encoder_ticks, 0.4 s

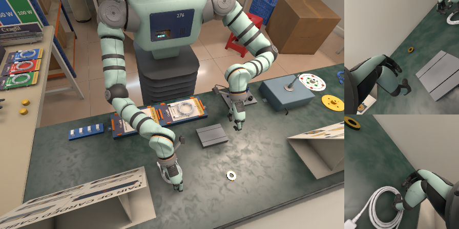R joints 51 19 -25 67 41 -76 46, 650 -139 16, -1 0 -100, 99 11 -1, 14, tips 14 20 91, 14 58 92, 5 36 63. L joints 51 46 -46 114 63 -104 95, 517 147 101, 0 0 -100, -100 0 0, 12, tips 14 -22 91, 14 -57 92, 5 -37 62. Torso joints 233. Base. Camera 832 -222 723, -56 18 -81, 28 96 2
2629,2263,1764,2807,2515,1180,2574,14,14,20,91,14,58,92,5,36,63,2627,2568,1530,3339,2768,868,3132,12,14,-22,91,14,-57,92,5,-37,62,233,0,0,2048

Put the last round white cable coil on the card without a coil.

2620,2258,1753,2778,2490,1235,2560,6,15,25,91,15,49,92,5,36,63,2626,2568,1530,3340,2768,868,3132,12,15,-22,90,14,-57,92,5,-37,62,234,0,0,2048
